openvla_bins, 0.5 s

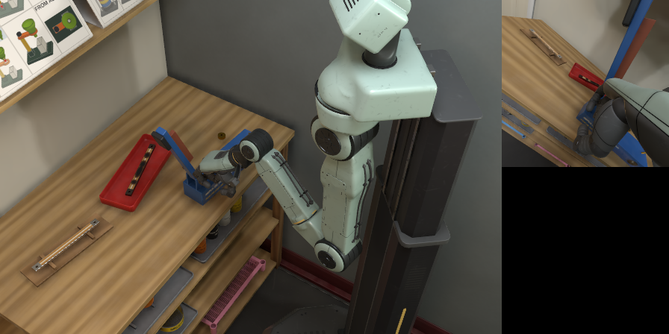R -101 68 1857, 0 69 73, -86 -37 35, 19, tips 22 30 129, 23 83 130, 8 52 89, -13 49 80. Base. Camera 1531, 0 -69 -73

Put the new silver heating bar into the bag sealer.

72 172 88 129 130 135 43 128 128 128 128 128 128 128 128 128 128 128 128 128 128 128
